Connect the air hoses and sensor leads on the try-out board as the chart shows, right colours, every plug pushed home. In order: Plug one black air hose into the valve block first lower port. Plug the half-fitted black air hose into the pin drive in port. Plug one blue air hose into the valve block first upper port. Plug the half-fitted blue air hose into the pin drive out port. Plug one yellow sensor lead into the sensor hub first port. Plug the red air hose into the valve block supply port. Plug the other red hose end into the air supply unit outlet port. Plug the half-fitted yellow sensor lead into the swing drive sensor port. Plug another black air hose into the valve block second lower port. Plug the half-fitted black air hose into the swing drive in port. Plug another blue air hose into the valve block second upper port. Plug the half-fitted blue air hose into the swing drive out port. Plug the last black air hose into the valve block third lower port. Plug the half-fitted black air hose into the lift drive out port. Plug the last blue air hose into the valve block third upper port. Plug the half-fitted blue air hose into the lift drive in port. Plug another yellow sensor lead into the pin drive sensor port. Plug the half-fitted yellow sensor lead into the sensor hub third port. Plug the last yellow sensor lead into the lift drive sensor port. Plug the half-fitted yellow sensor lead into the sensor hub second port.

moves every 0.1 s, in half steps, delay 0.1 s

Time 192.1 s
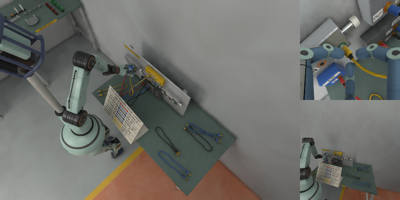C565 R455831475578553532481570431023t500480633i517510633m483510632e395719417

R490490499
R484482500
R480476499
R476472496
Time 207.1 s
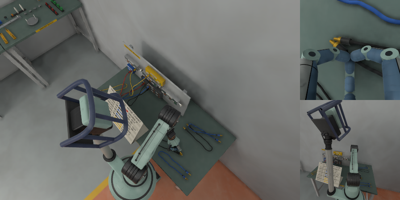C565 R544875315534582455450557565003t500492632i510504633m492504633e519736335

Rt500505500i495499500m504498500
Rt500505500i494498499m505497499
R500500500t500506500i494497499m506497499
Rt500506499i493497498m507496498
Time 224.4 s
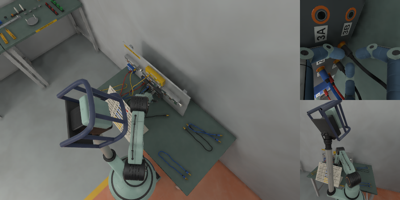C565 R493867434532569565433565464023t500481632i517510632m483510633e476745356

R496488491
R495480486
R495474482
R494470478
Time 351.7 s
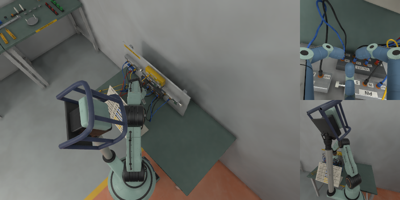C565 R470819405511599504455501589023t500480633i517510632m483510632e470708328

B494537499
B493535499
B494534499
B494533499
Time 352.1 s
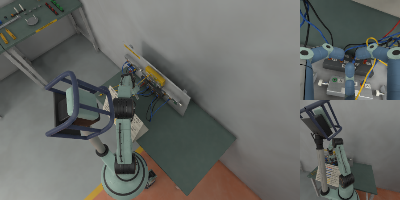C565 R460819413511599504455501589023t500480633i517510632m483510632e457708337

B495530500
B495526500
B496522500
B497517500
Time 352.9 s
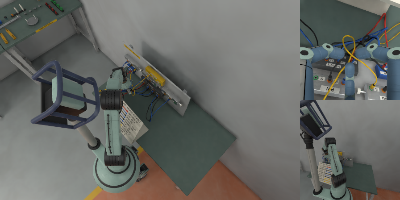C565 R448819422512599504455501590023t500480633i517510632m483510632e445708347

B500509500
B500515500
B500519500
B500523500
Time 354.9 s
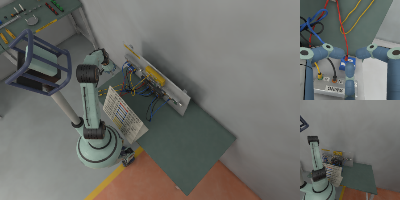C565 R411819463512599504456501590023t500480633i517510632m483510632e408708387

hold
hold
hold
hold
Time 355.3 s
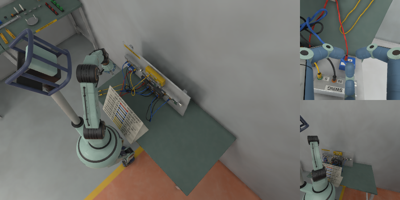C565 R412819462511599504456501590023t500480633i517510632m483510632e408708387

R491518496499512506500
R480536489497526514500
R471554482493540519500
R464564478490548522500
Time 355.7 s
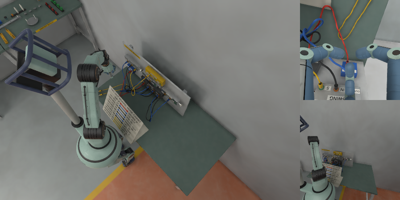C565 R408826460503600500473501596023t500480633i517510632m483510632e409711390

R458572477487556526500
R456574476485560525500
R458574477482562522500
R458572477480562522500
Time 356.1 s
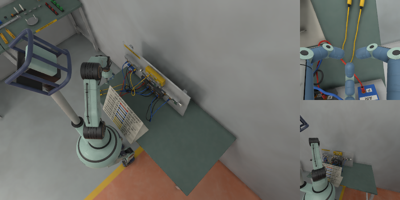C565 R397844454482598491521513597023t500480633i517510632m483510632e410718398

R458572477478564521500
R458572477475564518500
R460570477473562518500
R462568478471560517500
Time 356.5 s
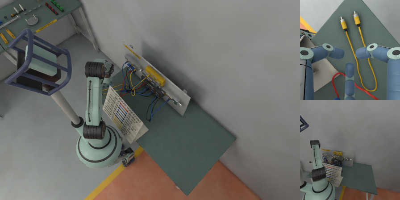C565 R387859449463592485559536572023t500480633i517510632m483510632e412729406

R464564478469558515500
R466558481470552513500
R471550484475544510500
R476540488479536509500
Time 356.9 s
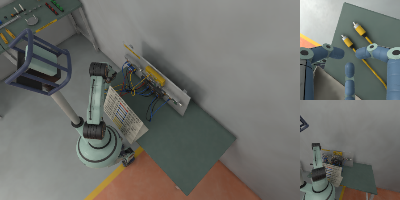C565 R381870445451585482575552541023t500480633i517510632m483510632e413740413

R484530490484526506500
R489520493491518504500
R495510497495510503500
hold
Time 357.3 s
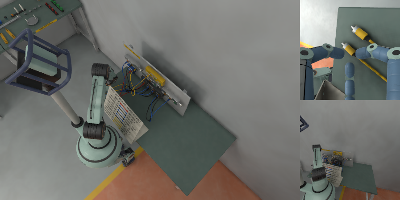C565 R378875443445582483578558524023t500480633i517510632m483510632e414745415

hold
hold
R498504493500496500500
R494508490502494499500
R496514493
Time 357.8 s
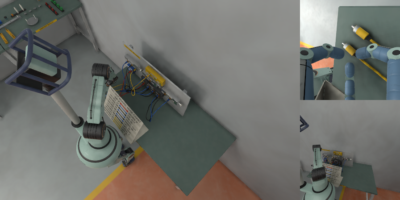C565 R377876442446582482578557527023t500480633i517510632m483510632e413745415

R500516498500498500500
R502516500
R500514500
R500510500
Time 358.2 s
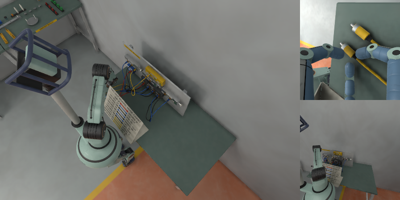C565 R377879442446582481577557527023t500480633i517510632m483510632e413748416

hold
R500502502i499500501
R497502503
hold
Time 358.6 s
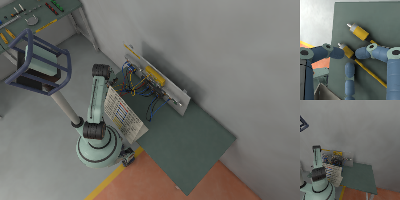C565 R377880442446582482577557527023t500480633i517509633m483510632e413749417

hold
hold
R498508500i500501500
R499514498t500505500i495497500m504498500
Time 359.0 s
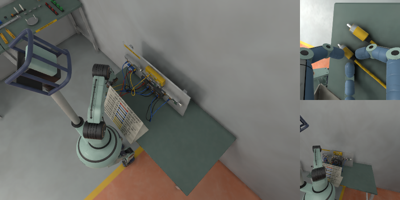C565 R377880442446582482578557527022t500481633i516508632m483508632e413749417

R497514497i496498500
Rt500505500i495499500m504500501
Rt500499500i495499500m504500501
Ri495499500m504500501
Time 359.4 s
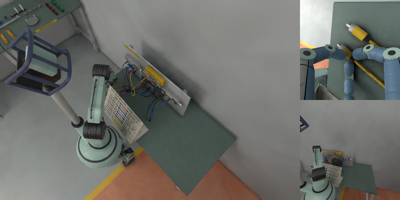C565 R377881442446582482578557527014t500484632i512505633m486506632e413749417

Ri495499500m505499500
Ri499502500m505500500
Rm506500500
Ri500502500m505500500
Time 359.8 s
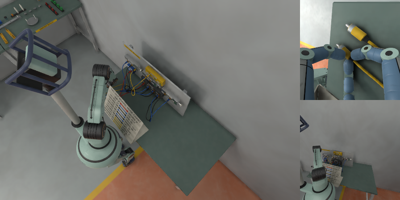C565 R377881442446582482578557527011t500482632i511504632m489504633e413749417

Rt500501500i496500498m503501498
Rt500503499i493499497m505500497
hold
R496508499
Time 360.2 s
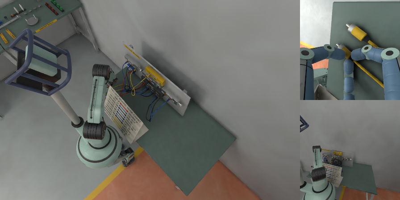C565 R377881442446582482578557527011t500483631i511504632m489504632e413749417

R498502500
R500494498
R500484500t500502500
R500478500t500502500i495498497m505499497
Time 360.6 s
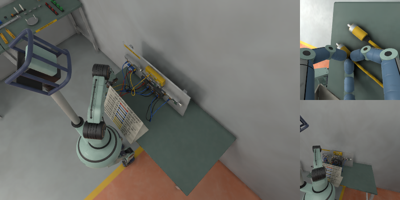C565 R377879442446582482578557527008t500485631i509504632m490504632e413748416

R500474500t500502499i494498496m506498496
R500472500t500503499i493497496m508497496
R500480500i492497496
hold
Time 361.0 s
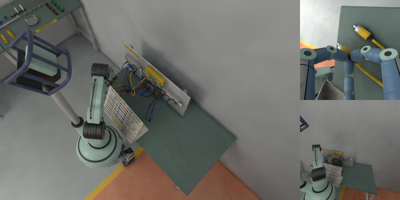C565 R377874442446582482578557527006t500487630i509504632m490504633e413744415

R500500500t500502500i492497495
Rt500502500i491497495m509497495
R500496500t500503499i490496493m510497493
R500478502500498502500t500505498i488494491m512495491
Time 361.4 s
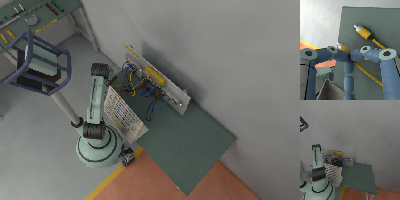C565 R377873442446582481577557527005t500488630i509504633m490503633e413744415

R499454504499496504500i487494490m513495490
R499430504499492506500t500504498
R499410504498490508500i487495491m513496491
R500400502498490508500
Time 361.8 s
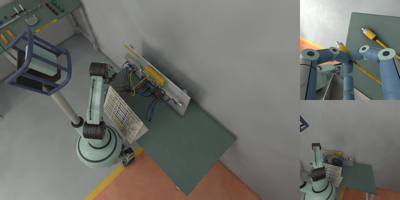C565 R377859443444580478574560531002t500491629i508502633m490502633e413735410

R501396502498490508500t500503499
R502392500498488508500m514496491
R504392501498488508500
R504394501498490508500
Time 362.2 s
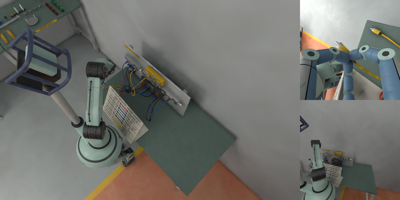C565 R377836443442577473568564536002t500491629i508502633m491501633e413723401

R506392501499488506500
R508396502501486504500
R510396502501486504500
R514394503501484504500
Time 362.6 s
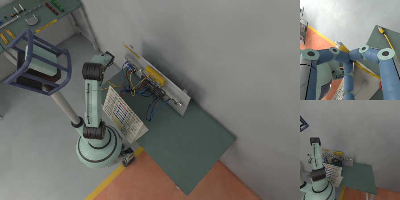C565 R379809444442575468561566543002t500491629i508502633m491501633e413714392

R517394504504482501500
R519396505506482500500
R520396503506482500500
R522396504506484500500
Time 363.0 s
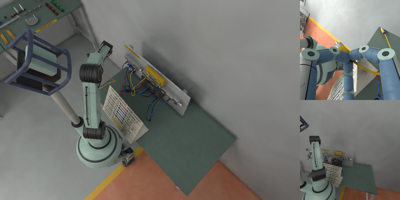C565 R383789444446577465556564553002t500491629i508502633m491501633e413708385

R524396504506484500500
R528398505511484499500
R530402506515486500500
R534400503518488501500
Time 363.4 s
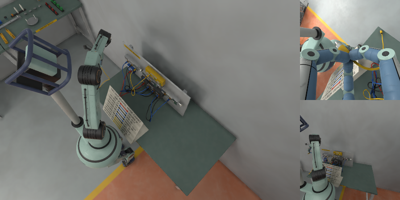C565 R389767446451580466550558564002t500491629i508502633m491501633e413704380

R539402502522488502500
R543408501526490503500
R547412502530490504500
R549414500534490503500
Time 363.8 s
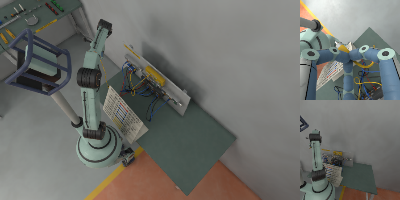C565 R398746446452585479544544578002t500491629i508502633m491501633e415701373

R554414499537492501500
R554416497537492499500
R555418495538490497500
R559420488537488491500
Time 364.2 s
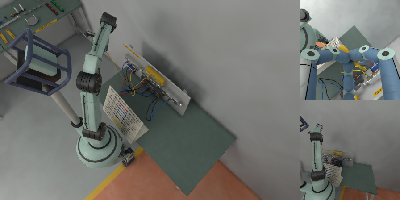C565 R411728446453588500538520590002t500491629i508502633m491501633e418697365

R563424481536486487500
R567430472534484480500
R570438462529482474500
R572442454524482469500
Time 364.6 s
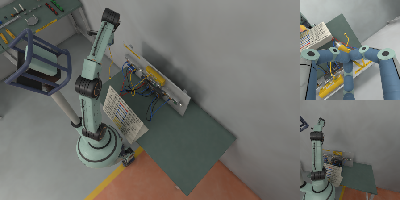C565 R428710440466592520525488596002t500491629i508502633m491501633e418694358

R573446449522482464500
R572450446516482461500
R572452444513482458500
R573456442509482457500
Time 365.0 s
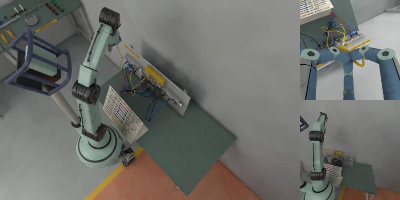C565 R445699428490595529505471596002t500491629i508502633m491501633e417692350

R573458440505484456500
R574462436499484456500
R567468439492486459500
R541482461492492473500
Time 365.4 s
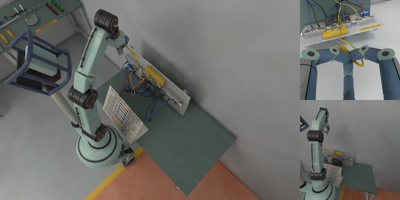C565 R460691415515595528486474595002t500491629i508502633m491501633e415691344

R514494487
R502502500
hold
hold
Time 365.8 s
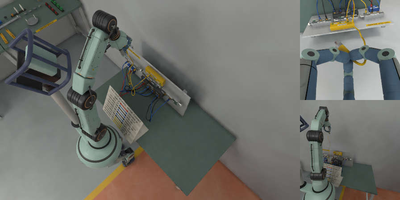C565 R461691415517595528485475596002t500491629i508502633m491501633e414690343

hold
hold
hold
R530492471489492485500
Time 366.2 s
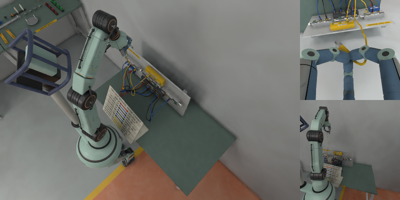C565 R461691415517595527485475596002t500491629i508502633m491501633e414690343

R559484439479484468500
R569484425472482464500
R568488420465484466500
R567492422460484471500
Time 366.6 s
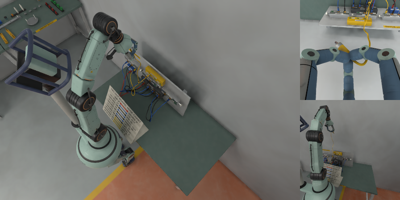C565 R475689399536592513470499595002t500491629i508502633m491501633e413690341

R565492424457484475500
R564494421454486478500
R564496421452486479500
R564498419452486486500
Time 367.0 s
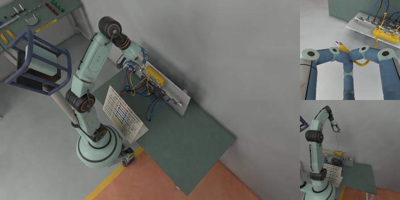C565 R490687382551585488462535585002t500491629i508502633m491501633e413690339

R564502419453488490500
R568512420458490495500
R569520423465492501500
R569526425470494503500
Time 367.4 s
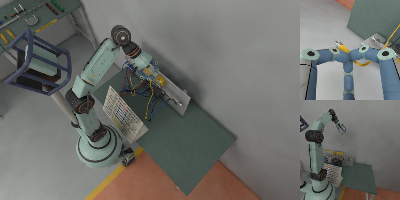C565 R507690362555576466456561566002t500491629i508502633m491501633e413690339

R569534425474496504500
R566538428480496505500
R565542430483496508500
R565548430485496509500
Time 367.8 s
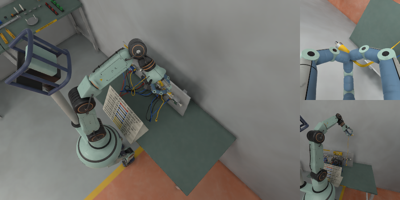C565 R521699346552574457450567555002t500491629i508502633m491501633e416690339

R563554432486494507500
R558562436488494505500
R552572443490494506500
R543582453493494504500
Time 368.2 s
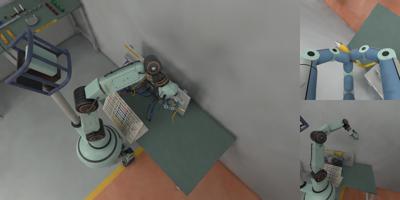C565 R532711333550573454445568548002t500491629i508502633m491501633e420691339

R537592462495494505500
R529600468497494503500
R523602475500494502500
R518602480501494502500
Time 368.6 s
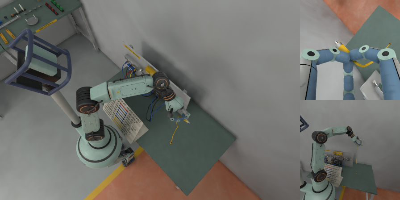C565 R538732326550574454441567544002t500491629i508502633m491501633e421691338

R515606483
R512604486502496500500
R509606490502494500500
R503608495
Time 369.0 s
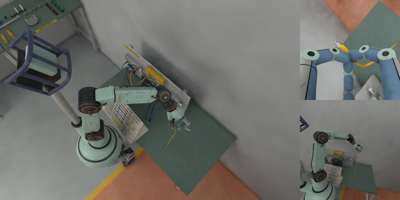C565 R541755323550575457439566543002t500491629i508502633m491501633e424692338

R498608501502498500500
R492606508502496500500
R487604511503496503500
R484596513
